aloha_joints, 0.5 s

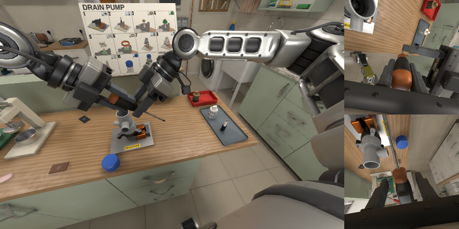R joints 102 46 -95 112 122 -50 148, 402 -18 254, 0 71 -70, -100 0 0, 56. L joints 96 42 -83 111 -67 59 -112, 401 5 270, 2 -67 -74, 0 -74 67, 29. Torso joints 457. Base. Head -20 44. Camera 117 -28 474, 68 -25 -69, -34 -94 0
[1.678, 0.725, -1.443, 1.937, -1.177, 1.034, -1.957, 0.27, 1.787, 0.799, -1.657, 1.959, 2.121, -0.869, 2.590, 0.51, 0.457, 0.000, 0.000, 0.000, -0.350, 0.767]

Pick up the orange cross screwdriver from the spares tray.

[1.678, 0.725, -1.442, 1.938, -1.177, 1.033, -1.957, 0.00, 1.819, 0.878, -1.603, 1.953, 2.193, -0.972, 2.545, 0.51, 0.457, 0.000, 0.000, 0.000, -0.348, 0.766]
